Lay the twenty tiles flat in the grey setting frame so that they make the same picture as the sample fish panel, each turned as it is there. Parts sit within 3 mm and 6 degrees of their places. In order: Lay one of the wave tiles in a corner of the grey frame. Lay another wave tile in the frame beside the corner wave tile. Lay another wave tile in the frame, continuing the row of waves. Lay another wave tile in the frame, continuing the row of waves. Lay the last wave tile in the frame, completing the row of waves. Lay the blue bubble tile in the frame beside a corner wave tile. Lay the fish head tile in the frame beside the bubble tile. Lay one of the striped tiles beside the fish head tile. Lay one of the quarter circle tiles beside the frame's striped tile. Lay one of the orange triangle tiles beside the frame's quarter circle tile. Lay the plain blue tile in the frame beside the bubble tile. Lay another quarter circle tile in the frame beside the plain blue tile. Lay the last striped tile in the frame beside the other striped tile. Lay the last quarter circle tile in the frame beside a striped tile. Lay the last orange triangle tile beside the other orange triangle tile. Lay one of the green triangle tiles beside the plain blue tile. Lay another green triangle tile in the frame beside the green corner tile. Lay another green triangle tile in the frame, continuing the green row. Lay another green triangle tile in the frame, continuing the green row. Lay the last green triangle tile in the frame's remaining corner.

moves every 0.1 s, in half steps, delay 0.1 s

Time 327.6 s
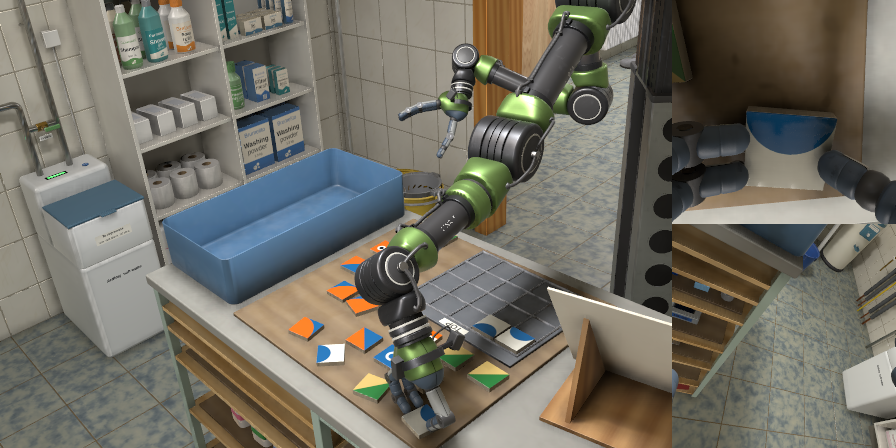C529 R542680703420550467441443556126t500425646i512574647m488574647e650665693 L513696454501600499547498412036t500527629i512474630m488474630e561622533

L510462519500498500500t500493498i500506499m500506499
R502500502 L519454539500496500500t500492497i500506498m500506498
L534454569500494500500
L547460596500492500500
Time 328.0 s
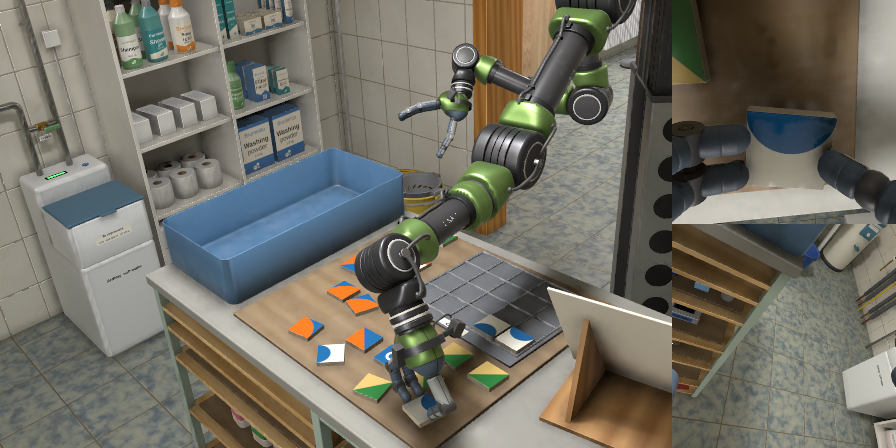C529 R542680703420550467441442556126t500425646i512574647m488574647e650665693 L514690457501600498548498412036t500527629i512474631m488474631e564628537

L558472622500492498500
L562482635502490498500
L565490641502490498500
L567496641502488498500
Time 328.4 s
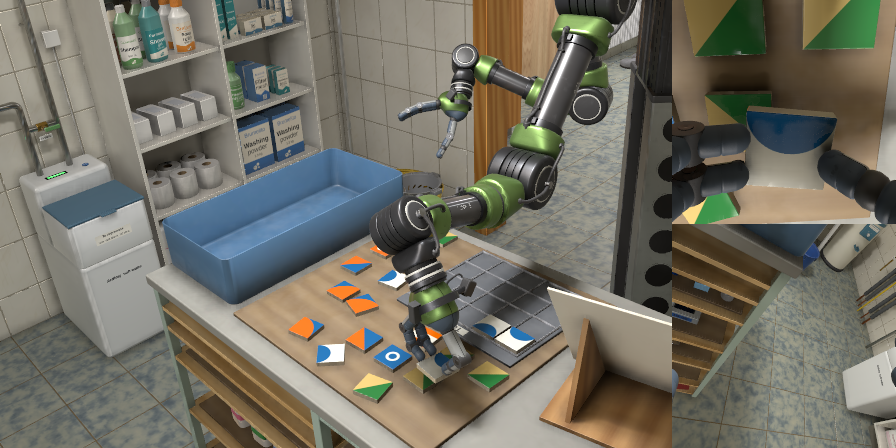C529 R542680703420551467441443556126t500425646i512574647m488574647e650665693 L522685475501600498552498415036t500527629i512474631m488474631e573646551

L567502641502488498500
L566508639502488498500
L559516626502490498500
L551524611502492498500
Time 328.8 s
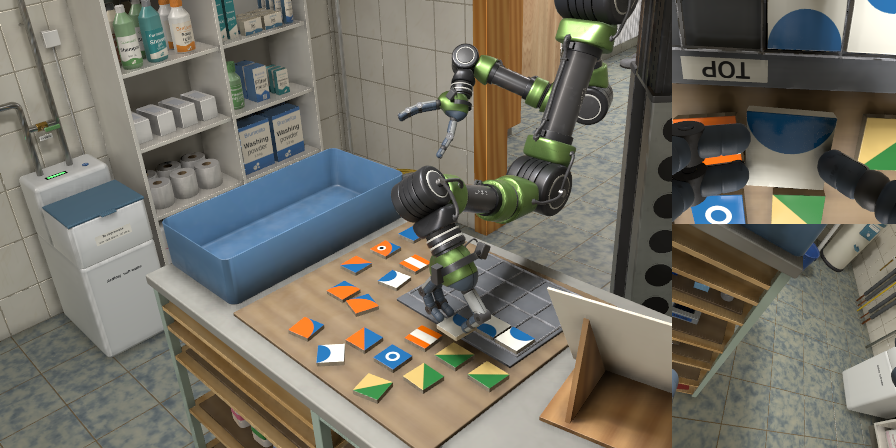C529 R542680703420551467441443556126t500425646i512574647m488574647e650665693 L534685499501600498558498418036t500527629i512474631m488474631e585658567

L538530581
L527530556502496500500
L514522530
hold
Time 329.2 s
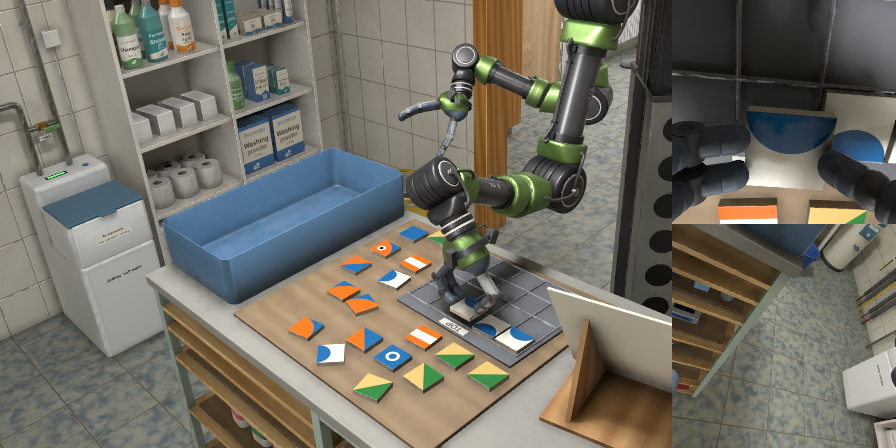C529 R542680703420550467441443556126t500425646i512574647m488574647e650665693 L541690515501600498561498421036t500527629i512474631m488474631e595663578

hold
hold
hold
hold
hold
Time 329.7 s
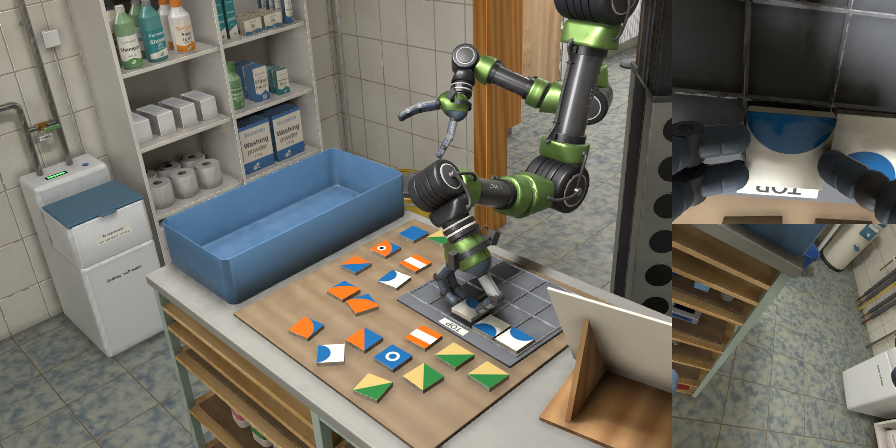C529 R542680703420550467441443556126t500425646i512574647m488574647e650665693 L541691517501600499561499421036t500527629i512474631m488474631e597664579

hold
L502500500
hold
hold
L502498500
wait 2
L500504502
L500512502
L500516502
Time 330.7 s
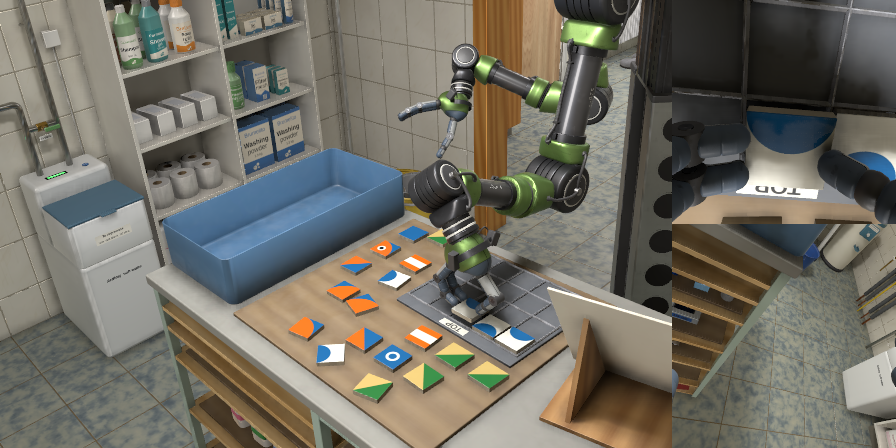C529 R542680703420550467441443556126t500425646i512574647m488574647e650665693 L541691517501600499561499421036t500527629i512474631m488474631e596664579

L500516502
hold
hold
hold
